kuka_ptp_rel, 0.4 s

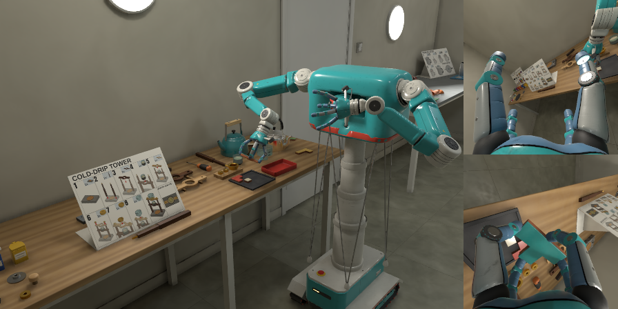R joints 41 72 -65 133 -153 73 -44, 423 -306 158, 60 -5 -80, 43 -82 37, 83, tips 0 -45 123, 20 0 123, 0 51 123, -46 0 123. L joints 41 46 -24 132 -115 43 -79, 425 61 446, 43 -89 -14, -90 -43 -1, 126, tips 0 73 123, 73 0 123, 0 -73 123, -73 0 123. Torso joints 501. Base. Camera 1724 940 864, -64 -68 -36, -71 70 -4

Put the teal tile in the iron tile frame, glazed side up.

R: PTP_REL {A1 5.95, A2 -0.07, A3 -5.55, A4 -1.97, A5 13.76, A6 -0.49, A7 -20.02}
R: GRIP(67.8)
L: PTP_REL {A1 0.01, A2 -0.01, A3 0.00, A4 0.05, A5 -0.05, A6 0.03, A7 0.06}
SET_base({forward 0.4, left 0.0, turn_left 0.00})
